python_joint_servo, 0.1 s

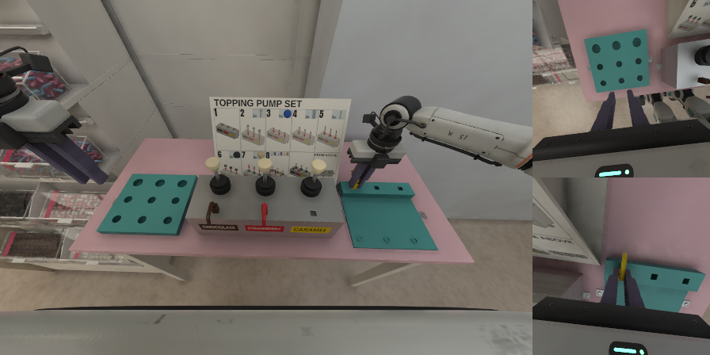R joints 79 50 -91 88 -95 83 -140, 496 -300 29, -3 0 -100, -3 -100 0, 13. L joints 111 77 -97 112 -81 101 -146, 385 384 207, 0 0 -100, -3 -100 0, 28. Torso joints 353. Base. Head 0 52. Camera 145 0 513, 61 0 -79, 0 -100 0
right.servo_j([1.386, 0.880, -1.580, 1.539, -1.667, 1.441, -2.446])
right.gripper.move(0.013)
left.servo_j([1.934, 1.345, -1.685, 1.954, -1.406, 1.761, -2.547])
left.gripper.move(0.028)
torso.move(0.353)
base.move(0.000, 0.000, 0.000)
head.move(0.001, 0.909)

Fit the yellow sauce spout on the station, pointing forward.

right.servo_j([1.415, 0.888, -1.565, 1.554, -1.650, 1.478, -2.443])
right.gripper.move(0.000)
head.move(0.002, 0.909)
